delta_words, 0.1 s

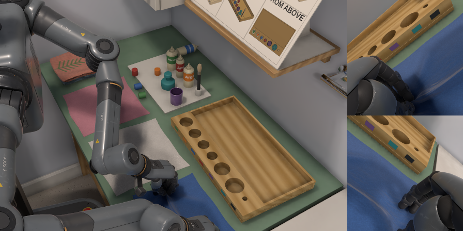R 52 970 530, 0 100 1, 88 0 47, 42, tips 15 21 126, 26 78 128, 6 82 127, -16 84 124. L -35 974 697, 0 100 0, -87 1 -49, 0, tips 19 -44 121, 25 -59 123, 6 -50 125, -13 -50 121. Camera 991, -1 69 72, 100 1 0

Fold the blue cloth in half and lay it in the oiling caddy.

R left 1 up 1 away 2 tipaway 0 open 37t502475497i502519497m500515498r499513497 L down 2 tipaway 0t503473485i499515494m500513493r500500500
